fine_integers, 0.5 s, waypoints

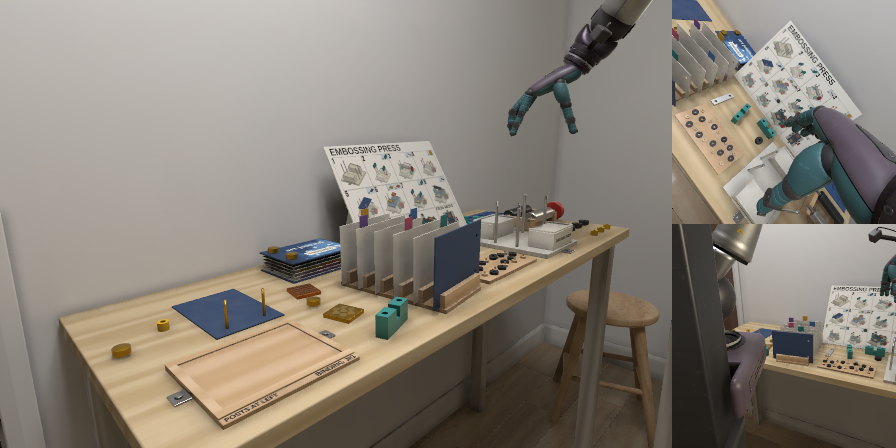R 312 -473 293, 0 0 -100, 100 0 0, 96, tips 15 -12 123, 21 106 124, 4 106 125, -13 107 122, -28 104 102. Base. Camera 311 583 298, 42 -88 -21, -90 -43 -3
31214,-47272,29271,-22204,-22202,-2,9600,1492,-1200,12307,2112,10562,12425,393,10631,12533,-1256,10666,12164,-2815,10434,10224,0,0,0

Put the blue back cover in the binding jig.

31216,-47234,26970,-22204,-22202,-2,9600,1492,-1200,12307,2112,10562,12425,393,10631,12533,-1256,10666,12164,-2815,10434,10224,0,0,0
